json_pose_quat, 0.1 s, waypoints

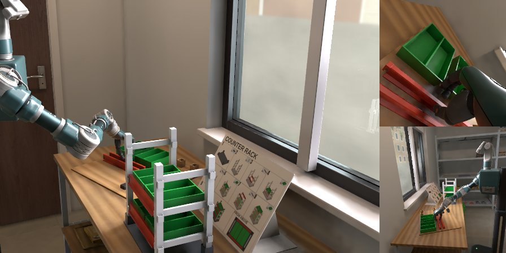R 497 222 52, 9 -15 -98, 83 56 -1, 18, tips 15 31 125, 24 63 126, 6 63 125, -10 40 66, -22 39 59. Base. Camera 394 -1628 776, 21 93 -30, 98 -21 2
{"arm": {"position": [0.497, 0.222, 0.052], "rotation": [0.077, 0.465, 0.881, -0.043], "gripper": 0.018, "thumb": [0.015, 0.031, 0.125], "index": [0.024, 0.063, 0.126], "middle": [0.006, 0.063, 0.125], "ring": [-0.010, 0.040, 0.066], "little": [-0.022, 0.039, 0.059]}, "base": [0.000, 0.000, 0.000]}

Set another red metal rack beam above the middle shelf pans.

{"arm": {"position": [0.497, 0.222, 0.036], "rotation": [0.076, 0.464, 0.882, -0.041], "gripper": 0.017, "thumb": [0.015, 0.030, 0.125], "little": [-0.021, 0.040, 0.059]}, "base": [0.000, 0.001, 0.000]}
